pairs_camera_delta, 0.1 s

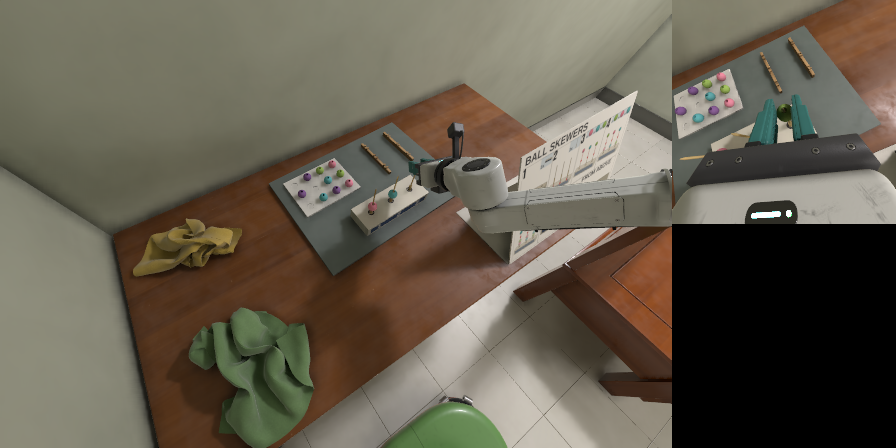R 212 -150 689, -22 -33 92, 96 -24 14, 23. Base. Head -30 60. Camera 667, 0 -50 -87

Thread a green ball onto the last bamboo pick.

position x=+0 y=+13 z=+21 grip=-2 | base forward=+0 left=+0 turn_left=+0.0
